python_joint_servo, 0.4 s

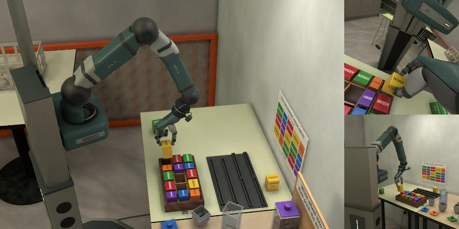R joints 13 46 111 59 -158, 375 -99 161, -6 -22 -97, -86 50 -6, 22, tips 14 21 125, 16 72 126, 6 44 67. Torso joints 747. Base. Camera -216 -1348 1356, 36 71 -60, 89 -46 -2
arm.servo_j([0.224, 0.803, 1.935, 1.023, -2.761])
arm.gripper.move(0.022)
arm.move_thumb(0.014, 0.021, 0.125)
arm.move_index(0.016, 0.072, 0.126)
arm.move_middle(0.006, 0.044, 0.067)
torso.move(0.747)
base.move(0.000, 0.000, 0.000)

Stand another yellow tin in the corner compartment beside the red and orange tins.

arm.servo_j([0.253, 0.855, 1.902, 1.046, -2.841])
arm.gripper.move(0.007)
arm.move_thumb(0.014, 0.026, 0.124)
arm.move_index(0.016, 0.067, 0.125)
